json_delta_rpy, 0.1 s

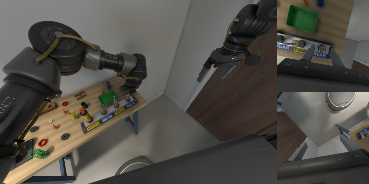R 376 -416 304, 0 0 -100, 0 100 0, 110. L 548 -45 100, 36 16 -92, 40 -92 0, 51. Base. Camera 127 -19 584, 64 -15 -75, -23 -97 0

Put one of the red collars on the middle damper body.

{"left": {"position": {"x": -0.5, "y": 2.0, "z": 24.8}, "rotation": {"roll": 0.0, "pitch": 0.0, "yaw": 0.5}, "grip": 0.49}}
